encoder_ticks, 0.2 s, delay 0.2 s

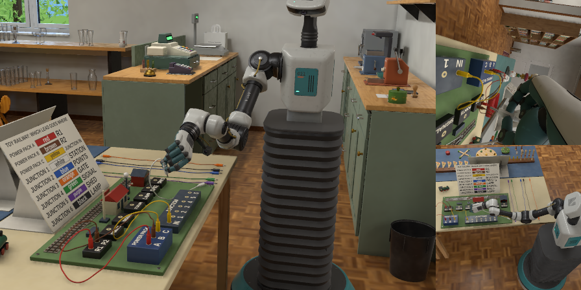R joints 40 12 80 1 -51 -59, 704 -394 936, 52 -67 -53, 80 60 2, 0, tips 18 35 106, 19 55 107, 7 45 63, -11 43 56, -22 42 51. Torso joints 294. Base. Camera 2112 40 1416, -95 -18 -26, -19 98 2
2506,2189,2956,2061,1472,1379,0,18,35,106,19,55,107,7,45,63,-11,43,56,-22,42,51,294,0,0,2048

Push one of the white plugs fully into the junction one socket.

2501,2118,2736,1850,1721,1489,0,20,52,97,22,39,97,7,45,63,-11,44,55,-21,42,52,294,0,0,2048
